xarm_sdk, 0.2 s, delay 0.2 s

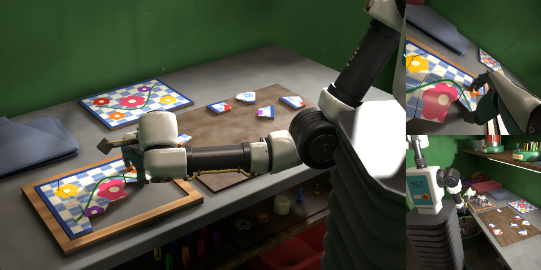R 517 -323 887, 5 -17 -98, 31 -93 18, 57, tips 15 10 124, 24 82 125, 7 83 126, -10 40 65, -21 39 59. Base. Camera 446 771 1599, -6 -87 -49, -100 8 -1
arm.set_servo_cartesian([517.4, -323.5, 886.6, 169.6, 0.3, 18.4])
arm.set_gripper_position(508)
arm.move_thumb(15.4, 10.1, 124.5)
arm.move_index(23.7, 82.3, 125.4)
arm.move_middle(6.7, 82.6, 125.7)
arm.move_ring(-9.6, 40.1, 65.1)
arm.move_little(-21.3, 39.1, 58.9)
base.move(0.0, 0.0, 0.0)

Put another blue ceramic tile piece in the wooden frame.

arm.set_servo_cartesian([517.5, -323.2, 909.4, 173.3, 0.4, 18.4])
arm.set_gripper_position(505)
arm.move_thumb(15.1, 10.9, 124.5)
arm.move_index(23.7, 82.8, 125.4)
arm.move_middle(6.7, 82.8, 125.8)
arm.move_ring(-9.6, 40.4, 65.7)
arm.move_little(-21.2, 39.2, 59.4)
base.move(0.0, 0.2, 0.0)
